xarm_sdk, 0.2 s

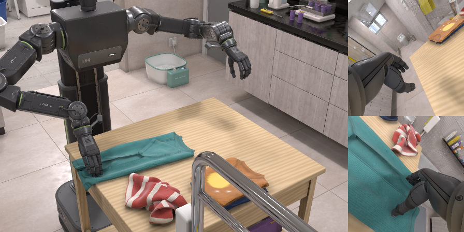R 496 -215 835, 0 0 -100, 100 -7 0, 81, tips 13 -9 104, 18 88 105, 3 88 105, -10 88 102, -23 87 86. L 500 427 1022, 26 0 -97, -97 0 -26, 40, tips 12 -13 104, 18 -66 105, 3 -66 105, -10 -66 102, -23 -68 92. Base. Camera 1723 -670 1776, -73 47 -50, 54 84 -1
right.set_servo_cartesian([496.0, -215.0, 835.0, -180.0, 0.3, 86.0])
right.set_gripper_position(850)
right.move_thumb(12.8, -8.7, 103.6)
right.move_index(17.9, 87.6, 104.8)
right.move_middle(3.4, 87.7, 105.0)
right.move_ring(-10.4, 88.3, 102.5)
right.move_little(-23.2, 86.9, 86.3)
left.set_servo_cartesian([499.8, 427.0, 1021.6, -164.9, 0.1, -90.0])
left.set_gripper_position(419)
left.move_thumb(12.1, -13.5, 104.1)
left.move_index(17.6, -65.7, 105.1)
left.move_middle(3.4, -65.8, 105.1)
left.move_ring(-10.5, -65.7, 102.3)
left.move_little(-23.3, -67.9, 92.0)
base.move(0.0, 0.0, 0.0)

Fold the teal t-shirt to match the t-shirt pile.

right.set_servo_cartesian([495.9, -215.8, 833.7, -179.7, 0.3, 85.9])
right.move_thumb(12.2, -8.5, 103.7)
right.move_index(17.9, 89.2, 104.5)
right.move_middle(3.3, 87.5, 105.6)
right.move_little(-23.1, 87.1, 86.4)
left.set_servo_cartesian([499.9, 427.0, 1021.6, -164.9, 0.1, -90.0])
left.set_gripper_position(421)
left.move_thumb(12.1, -13.3, 104.1)
left.move_index(17.6, -65.8, 105.1)
left.move_ring(-10.5, -65.9, 102.3)
left.move_little(-23.3, -68.0, 92.0)
base.move(0.0, -0.3, 0.0)
